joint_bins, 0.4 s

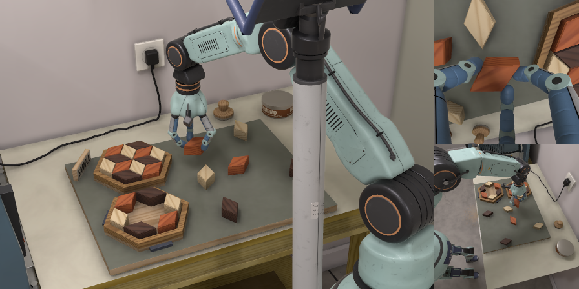R joints -25 41 72 -4 60 -17, 547 255 109, 1 0 -100, 72 69 0, 33, tips 0 -40 147, 14 9 146, -15 9 145. Torso joints 289. Base. Camera -928 630 1111, 80 -24 -55, -30 -96 -1

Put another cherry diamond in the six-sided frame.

101 116 154 124 114 134 32 128 128 128 128 128 128 128 128 128 128 128 128 128
